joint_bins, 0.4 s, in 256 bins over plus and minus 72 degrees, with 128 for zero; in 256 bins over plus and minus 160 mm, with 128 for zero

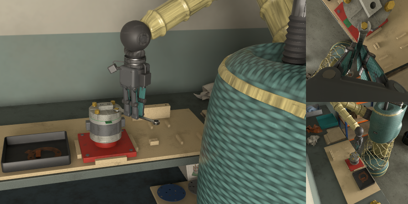R joints 131 31 60 127 115 66 72, 533 -32 178, 1 0 -100, 17 -98 1, 14. Torso joints 553. Base. Camera -247 658 642, 66 -65 -38, -69 -72 3

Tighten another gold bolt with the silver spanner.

130 125 127 128 130 125 144 0 128 128 128 128
